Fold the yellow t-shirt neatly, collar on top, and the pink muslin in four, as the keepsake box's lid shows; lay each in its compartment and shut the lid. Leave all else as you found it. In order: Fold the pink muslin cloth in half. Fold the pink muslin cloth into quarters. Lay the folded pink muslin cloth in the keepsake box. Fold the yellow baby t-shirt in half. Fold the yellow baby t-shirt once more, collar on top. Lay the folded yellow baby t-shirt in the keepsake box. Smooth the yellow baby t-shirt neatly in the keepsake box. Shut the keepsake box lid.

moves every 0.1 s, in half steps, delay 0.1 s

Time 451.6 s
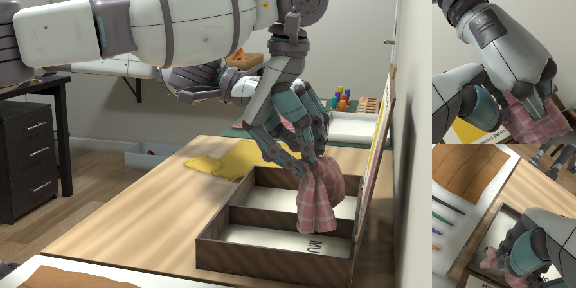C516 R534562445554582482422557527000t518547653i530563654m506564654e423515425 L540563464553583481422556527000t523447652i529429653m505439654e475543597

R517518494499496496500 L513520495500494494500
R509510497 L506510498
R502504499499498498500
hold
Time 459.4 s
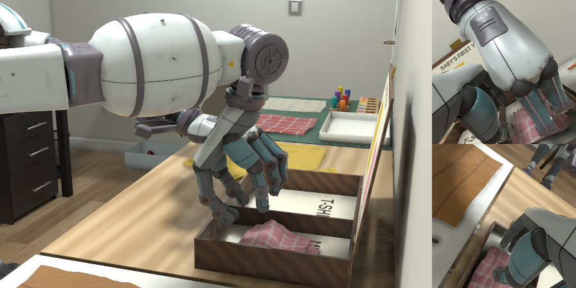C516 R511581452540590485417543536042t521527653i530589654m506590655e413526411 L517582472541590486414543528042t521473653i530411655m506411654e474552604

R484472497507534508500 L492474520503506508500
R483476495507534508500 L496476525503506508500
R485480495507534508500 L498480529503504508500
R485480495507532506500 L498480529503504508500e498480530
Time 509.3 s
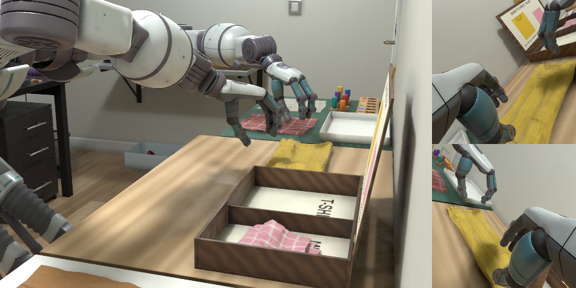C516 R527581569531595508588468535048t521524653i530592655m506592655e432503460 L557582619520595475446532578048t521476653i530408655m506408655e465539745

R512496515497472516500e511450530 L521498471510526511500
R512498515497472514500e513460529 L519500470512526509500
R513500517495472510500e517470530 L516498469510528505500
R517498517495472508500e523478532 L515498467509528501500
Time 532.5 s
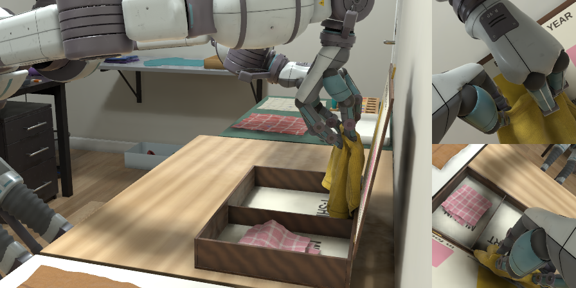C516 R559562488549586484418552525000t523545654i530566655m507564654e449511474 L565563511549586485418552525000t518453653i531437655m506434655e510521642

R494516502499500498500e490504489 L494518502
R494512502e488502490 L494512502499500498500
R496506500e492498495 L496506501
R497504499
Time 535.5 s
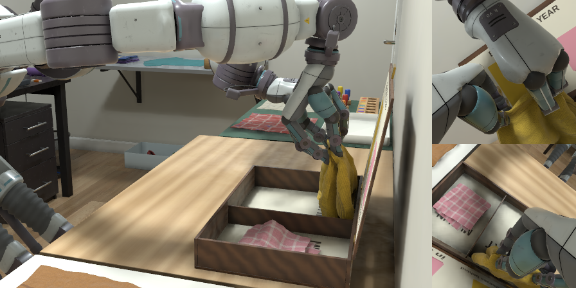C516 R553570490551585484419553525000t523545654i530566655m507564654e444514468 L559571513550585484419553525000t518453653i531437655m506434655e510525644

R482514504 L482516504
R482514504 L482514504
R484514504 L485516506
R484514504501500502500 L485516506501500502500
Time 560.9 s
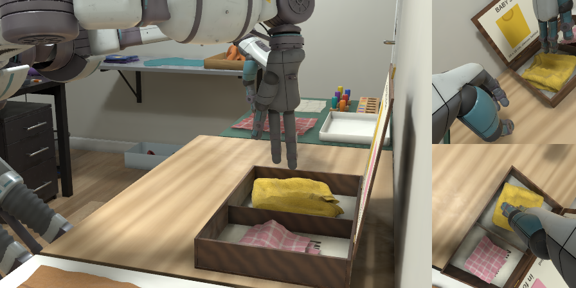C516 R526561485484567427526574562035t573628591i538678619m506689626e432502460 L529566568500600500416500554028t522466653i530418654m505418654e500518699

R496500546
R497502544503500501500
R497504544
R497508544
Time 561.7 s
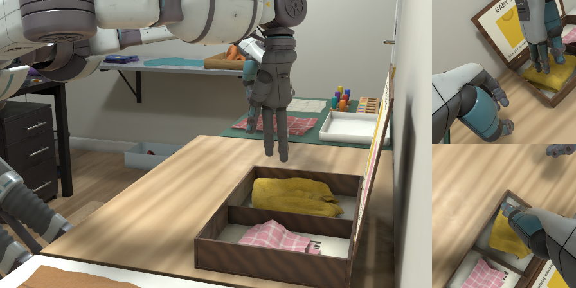C516 R525564503483568428526573563035t573628591i538678619m506689626e438502465 L529566568500600500416500554028t522466653i530418654m505418654e500518699

R497518527
R497514520
R498508511
hold
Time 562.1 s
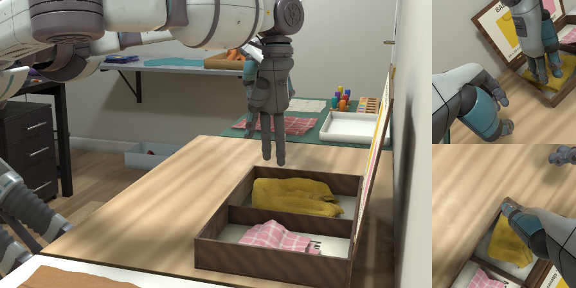C516 R524568509483568428525573563035t573628591i538678619m506689626e440503467 L529565568500600500416500554028t522466653i530418654m505418654e500518699

hold
hold
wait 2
R502504499
R501508502
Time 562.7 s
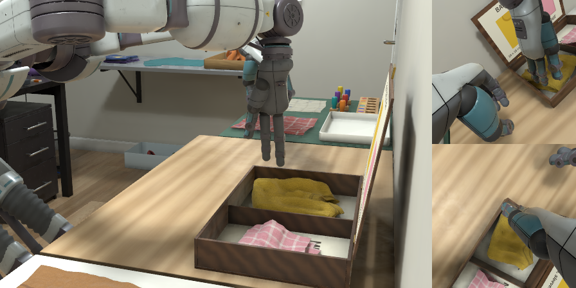C516 R524569509483568428525573563035t573628591i538678619m506689626e440503467 L529566568500600500416500554028t522466653i530418654m505418654e500518699

R501512502
R500512500
R500512500
R500512500
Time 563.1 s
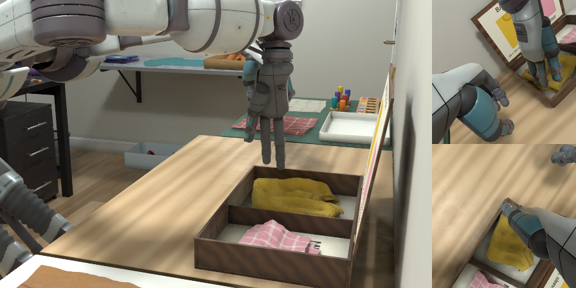C516 R524571509483568428525573563035t573628591i538678619m506689626e440505467 L529566568500600500416500554028t522466653i530418654m505418654e500518699

R500512500
R500512500
R500512500
R500512500
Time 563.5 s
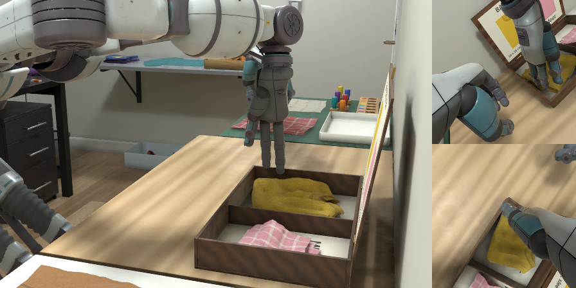C516 R524574509483568428525573563035t573628591i538678619m506689626e441506467 L529566568500600500416500554028t522466653i530418654m505418654e500518699

R500512500
R500512500
R500512500
R501512502
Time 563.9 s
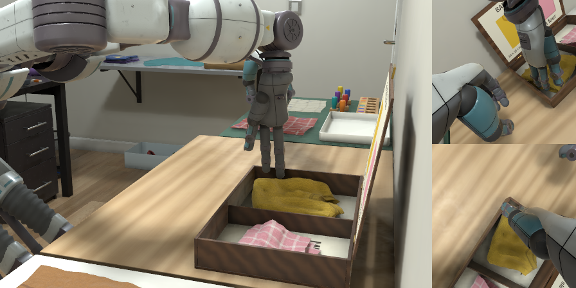C516 R524576509483568428525573563035t573628591i538678619m506689626e441507466 L529566568500600500416500554028t522466653i530418654m505418654e500518699

R501512502501500502500e504496505
R500512500e503500503
R500512500e503504501
R498514501 L500500500
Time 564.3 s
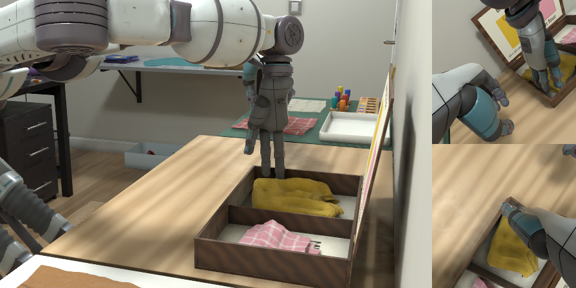C516 R524578509482568429525573563035t573628591i538678619m506689626e442507467 L529566568500600500416500554028t522466653i530418654m505418654e500518699

R500512500
R500512500
R500512500
R501510502
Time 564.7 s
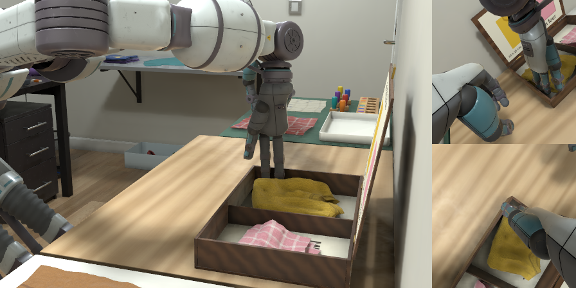C516 R524581510482568429525573563035t573628591i538678619m506689626e442509467 L529565568500600500416500554028t522466653i530418654m505418654e500518699

R500508500
hold
R500500500
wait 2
R502500499
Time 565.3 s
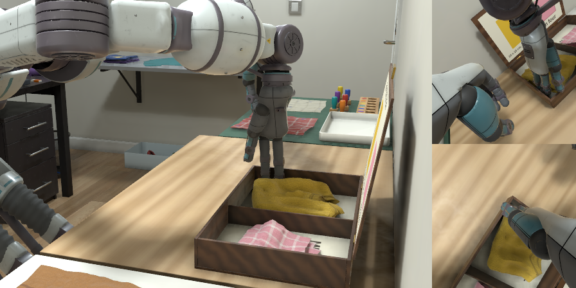C516 R524582510482568429525573563035t573628591i538678619m506689626e442510467 L529565568500600500416500554028t522466653i530418654m505418654e500518699

R504500499497500499500
R508500497
R510500498497500497500
R514500497497500497500
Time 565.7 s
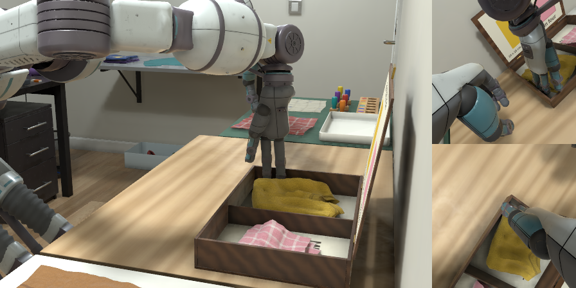C516 R526582509483567428526574562035t573628591i538678619m506689626e443510467 L529565568500600500416500554028t522466653i530418654m505418654e500518699

R514500497497500497500
R515500494497500497500
R515500494497500497500
R515500494497500497500
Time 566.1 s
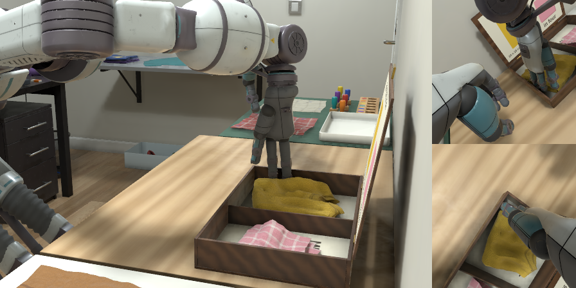C516 R528582508484566426527575561035t573628591i538678619m506689626e444510468 L529565568500600500416500554028t522466653i530418654m505418654e500518699

R516500496497500497500
R516500496497500497500
R515500494497500497500
R515500494497500497500e505494507
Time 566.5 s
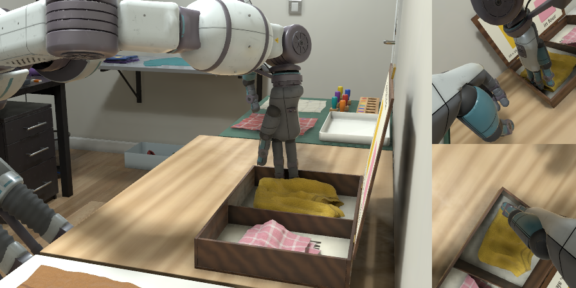C516 R532582507485564425529576559035t573628591i538678619m506689626e445510470 L529565568500600500416500554028t522466653i530418654m505418654e500518699

R513498495497498497500e505490509
R514498497495498498500
R514500497495500498500
R518498496495502498500
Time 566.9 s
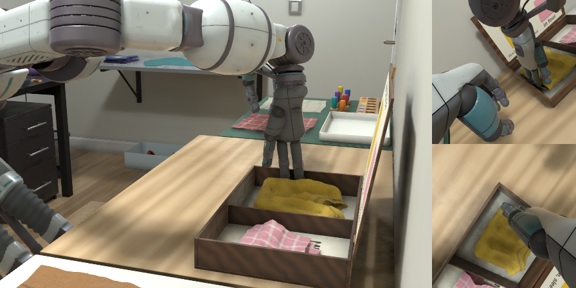C516 R535582506487562423530577557035t573628591i538678619m506689626e447508472 L529565568500600500416500554028t522466653i530418654m505418654e500518699

R516500492495502498500
R514500493495500498500
R514498493495500498500
R514498493495500498500
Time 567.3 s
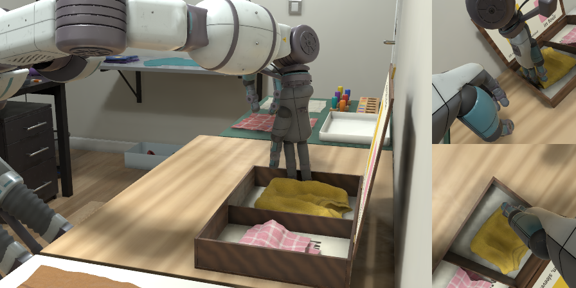C516 R538581505487560421531578554035t573628591i538678619m506689626e448509474 L529565568500600500416500554028t522466653i530418654m505418654e500518699

R514498493495500498500
R512498491495500498500
R511498490493500498500
R511498490
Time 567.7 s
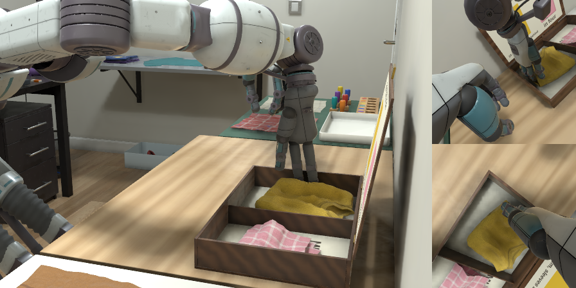C516 R541581503488557419533580551035t573628591i538678619m506689626e450508476 L529565568500600500416500554028t522466653i530418654m505418654e500518699

R509498490496502500500
R506498487496502501500
R505498485494500502500
R505498485
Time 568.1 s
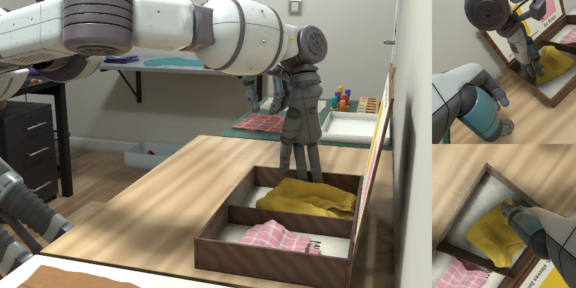C516 R542580500487554417533581548035t573628591i538678619m506689626e451508477 L529565568500600500416500554028t522466653i530418654m505418654e500518699

R503498486496500500500
R501498487
R501498491496502501500
R502498493e502492506
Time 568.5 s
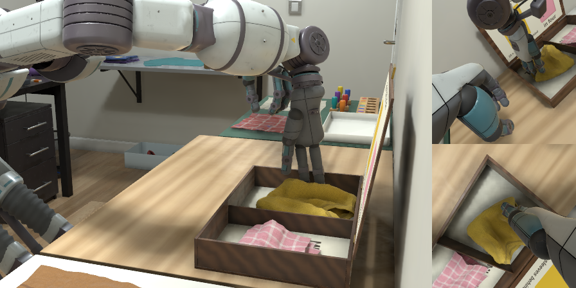C516 R543579497486552416533582546035t573628591i538678619m506690626e450508477 L529565568500600500416500554028t522466653i530418654m505418654e500518699

hold
R500500500
hold
hold
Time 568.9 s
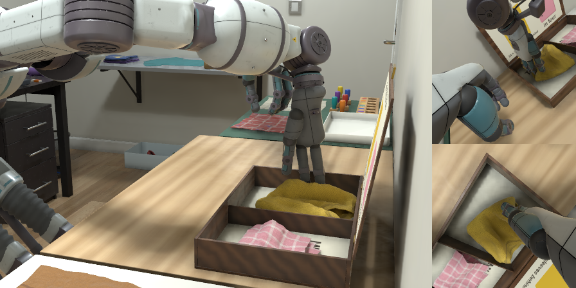C516 R543579497486552416533583546035t573628591i538678619m506689626e451507477 L529565568500600500416500554028t522466653i530418654m505418654e500518699

R497500499
R496500500
R492500501
R490500502
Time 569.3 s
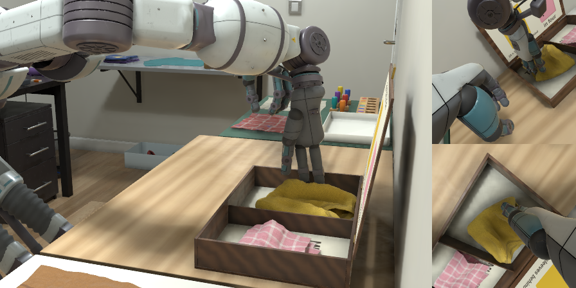C516 R542579497486552416533583546035t573628591i538678619m506689626e450507476 L529565568500600500416500554028t522466653i530418654m505418654e500518699

R490500502
R488500502
R487502500m501500500
R487502500
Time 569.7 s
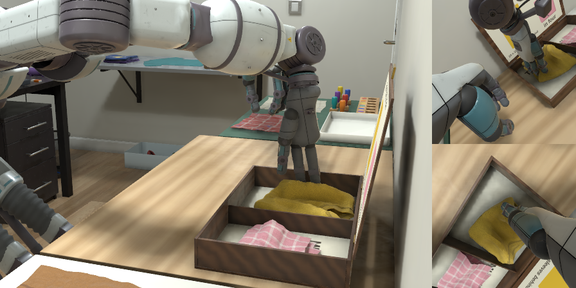C516 R540579498486552416533583545035t573628591i538678619m506689626e449507475 L529565568500600500416500554028t522466653i530418654m505418654e500518699

R487500500
R486500503
R486502503
R488502502
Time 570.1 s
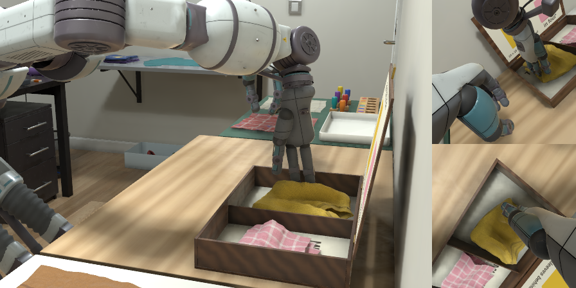C516 R537580498486552416533583546035t573628591i538678619m506689626e447507473 L529565568500600500416500554028t522466653i530418654m505418654e500518699

R487500500
R487500500
R487502500
R490502502
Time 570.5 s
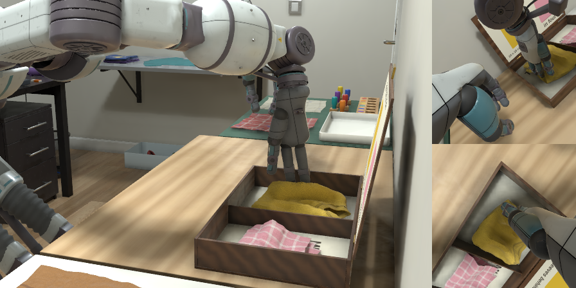C516 R535580498486552416533583546035t573628591i538678619m506689626e446507472 L529565568500600500416500554028t522466653i530418654m505418654e500518699

R492500501
R494500500m501501500
hold
hold
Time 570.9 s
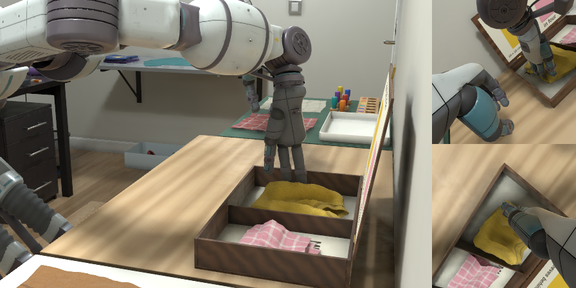C516 R533580498486552416533583546035t573628591i538678619m506690626e445507471 L529565568500600500416500554028t522466653i530418654m505418654e500518699

Rm501500499
R500502500500498500500m501502498
Rm501501499
Rm501500499
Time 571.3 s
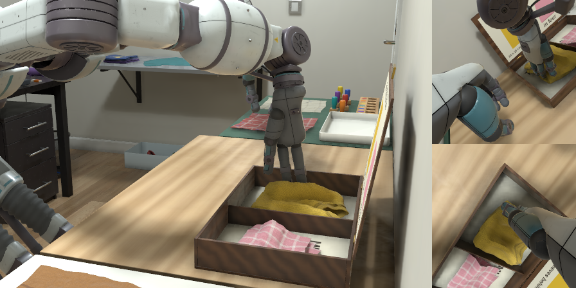C516 R533580498487552416533582546036t573628591i538678619m506691625e445507471 L529565568500600500416500554028t522466653i530418654m505418654e500518699

R500500500501500502500
R501500502
R503496503e502492506
R504492505e505490509
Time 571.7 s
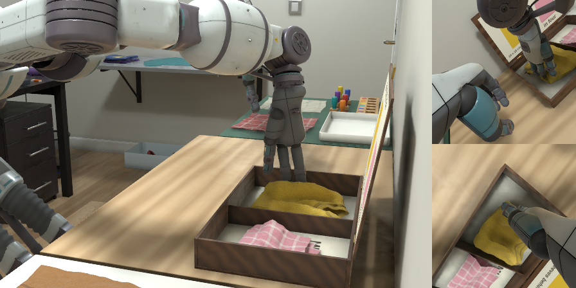C516 R533580499486553416532582547035t573628591i538678619m507690625e445506471 L529565568500600500416500554028t522466653i530418654m505418654e500518699

R503488508501502502500m500500501e505492509
R504484511
R506484515503500501500
R507480519504498500500
